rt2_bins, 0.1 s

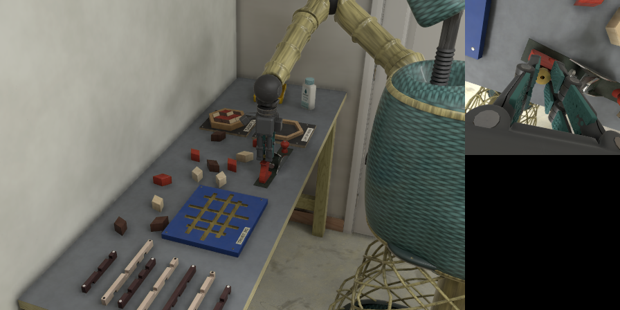R 531 -7 106, 1 0 -100, 20 -98 0, 18. Base. Camera -29 1342 957, 39 -77 -51, -90 -45 -1

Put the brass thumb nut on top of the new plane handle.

0 128 128 128 128 128 89 255 128 128 128
